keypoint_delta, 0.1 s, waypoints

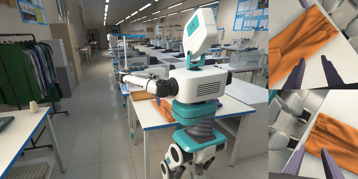R 387 641 1125, -21 97 -12, -54 -1 84, 45. L 199 624 1190, 25 97 -4, -25 3 -97, 45. Base. Camera 743, -2 37 93, 100 5 0

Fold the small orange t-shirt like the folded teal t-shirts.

R492525478467497505501497521 L517542412556488519512489523 B500500500
